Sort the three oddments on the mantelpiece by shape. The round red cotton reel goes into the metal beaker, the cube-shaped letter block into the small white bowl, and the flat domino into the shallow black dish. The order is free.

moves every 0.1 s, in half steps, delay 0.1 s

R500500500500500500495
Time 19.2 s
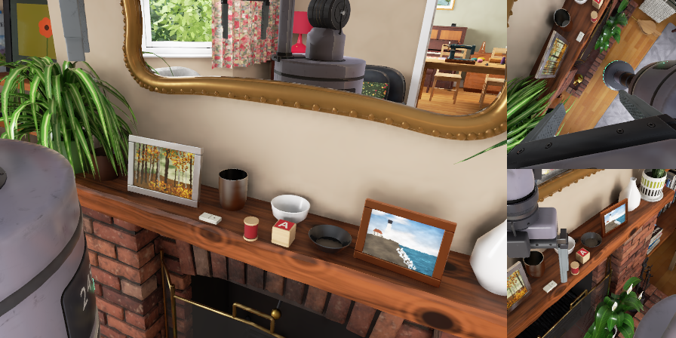C522 R425520421500600500531500405110e422415350

R510512503500504500500
R523532510500510498487
R538556518503516496500
R549574524503522494492
R557582523501526494500
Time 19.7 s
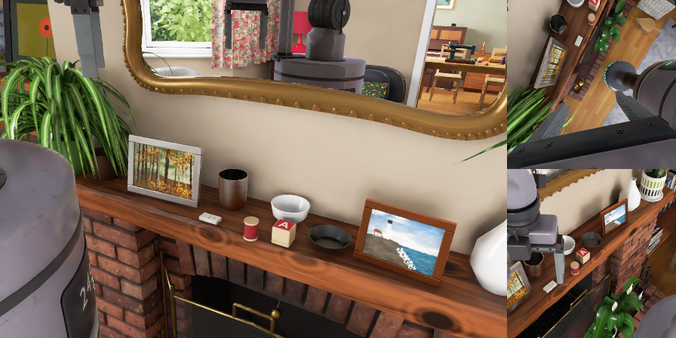C522 R433531424502600500520500402089e424418358

R559584525501526492492
R559586525503526492500
R559586525503526492492
R559584525501526492500
R559584523501526492492
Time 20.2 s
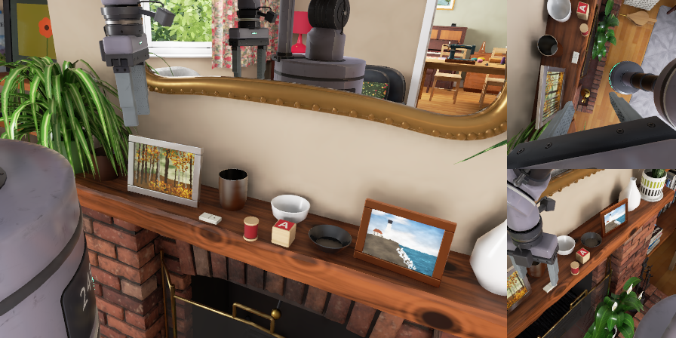C522 R448554430507600499495499400073e432429377

R559584525501526492500
R559584525501526492492
R559586525501526492500
R559586525501526492493
R559584523501524492500
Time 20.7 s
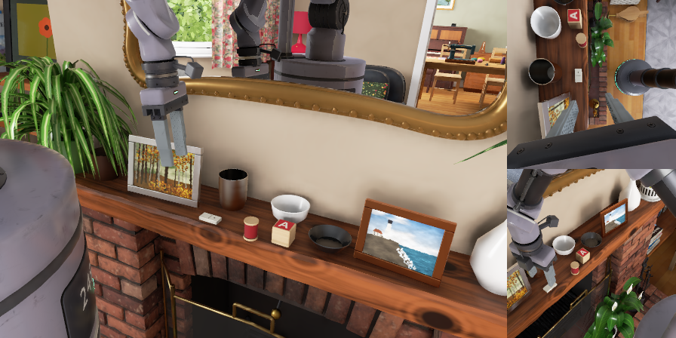C522 R464578437512599495470499405050e442447394

R557580523501524492496
R548568519501520494500
R534552515501514496500
R521530509501510496500
R510512503
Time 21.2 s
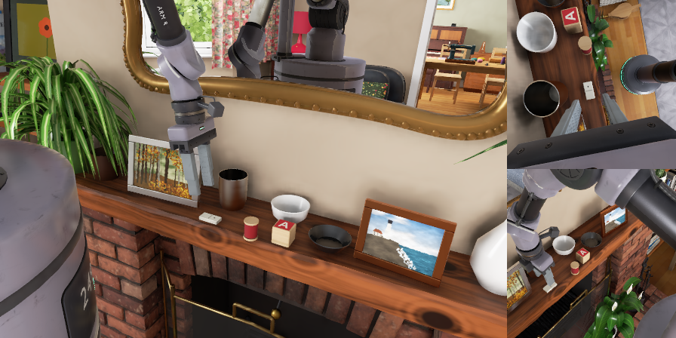C522 R475594441515599491455499411046e448463401

hold
hold
R500504500502500500500
R504526499503500505500
R509550497505502507500
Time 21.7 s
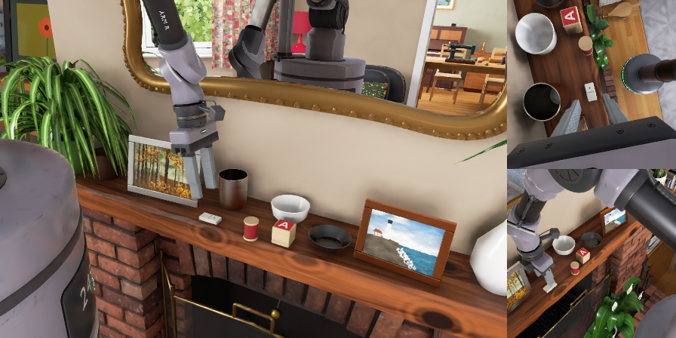C522 R476596441514599493454500411046e449465402

R513556496502502502500
R513548496497500495500
R507526497497500493500
R502508498
hold
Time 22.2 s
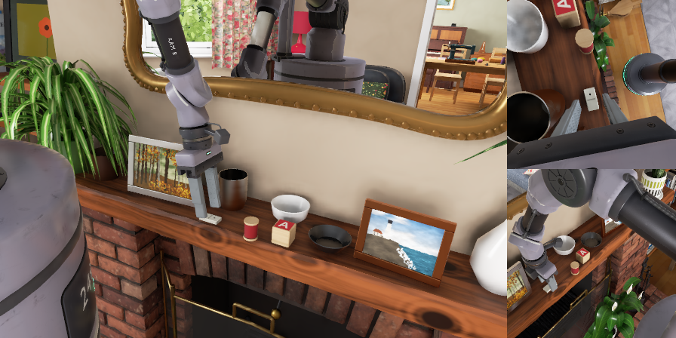C522 R478606441515598492454500411046e451473404

hold
R502510500
R502520498
R503522496500498500500
R502518498
